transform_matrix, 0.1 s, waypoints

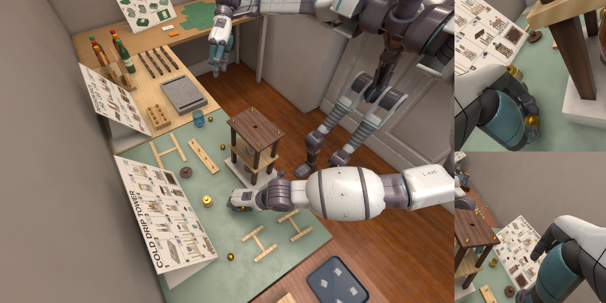R 692 -277 392, 28 20 -94, 76 55 34, 38, tips 21 18 153, 21 98 155, 9 55 93. L 854 79 21, 1 0 -100, -65 76 0, 16, tips 22 -39 153, 34 -77 155, 9 -75 154. Base. Camera 1063 317 861, -31 -49 -82, -81 58 -4
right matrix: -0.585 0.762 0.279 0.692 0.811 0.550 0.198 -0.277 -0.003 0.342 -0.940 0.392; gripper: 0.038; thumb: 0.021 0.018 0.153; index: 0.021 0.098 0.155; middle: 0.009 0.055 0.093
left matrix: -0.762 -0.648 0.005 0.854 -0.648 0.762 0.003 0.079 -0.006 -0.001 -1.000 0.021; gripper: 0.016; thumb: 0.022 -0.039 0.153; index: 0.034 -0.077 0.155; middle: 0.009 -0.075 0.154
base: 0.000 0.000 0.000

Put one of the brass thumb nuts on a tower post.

right matrix: -0.574 0.767 0.288 0.692 0.819 0.541 0.191 -0.277 -0.010 0.345 -0.938 0.392; thumb: 0.022 0.018 0.153; index: 0.022 0.098 0.154
left matrix: -0.762 -0.648 0.005 0.854 -0.648 0.762 0.004 0.079 -0.006 0.000 -1.000 0.021; gripper: 0.003; thumb: 0.023 -0.051 0.150; index: 0.033 -0.071 0.153; middle: 0.009 -0.070 0.152
base: 0.000 0.000 0.001
